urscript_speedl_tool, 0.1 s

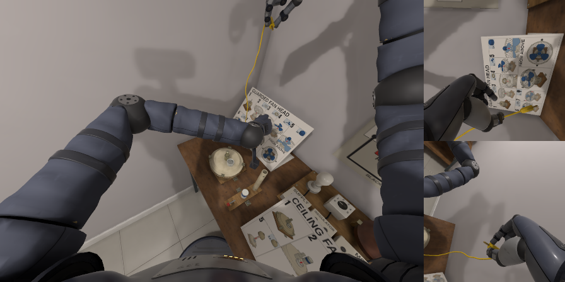R 157 78 464, -11 92 37, -99 -10 -7, 0, tips 15 37 125, 16 59 125, 6 45 63, -11 43 56, -22 42 51. L 176 427 433, -18 61 77, -97 0 -23, 14, tips 15 -26 124, 15 -68 126, 6 -43 74, -10 -40 66, -21 -39 60. Base. Head 0 50. Camera 713, 0 77 64, 100 0 0

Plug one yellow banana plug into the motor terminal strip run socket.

speedl(in_tool([0.000, 0.000, 0.000, 0.00, 0.00, 0.00]), a=5) # right
rq_move(255) # right
set_thumb([0.000, 0.000, 0.000]) # right
set_index([0.000, 0.000, 0.000]) # right
set_middle([0.000, 0.000, 0.000]) # right
set_ring([0.000, 0.000, 0.000]) # right
set_little([0.000, 0.000, 0.000]) # right
speedl(in_tool([0.000, 0.000, 0.000, 0.00, 0.00, 0.00]), a=5) # left
rq_move(217) # left
set_thumb([0.000, 0.000, 0.000]) # left
set_index([0.000, 0.000, 0.000]) # left
set_middle([0.000, 0.000, 0.000]) # left
set_ring([0.000, 0.000, 0.000]) # left
set_little([0.000, 0.000, 0.000]) # left
set_base([0.000, 0.000, 0.00])
set_head([0.00, 0.00])
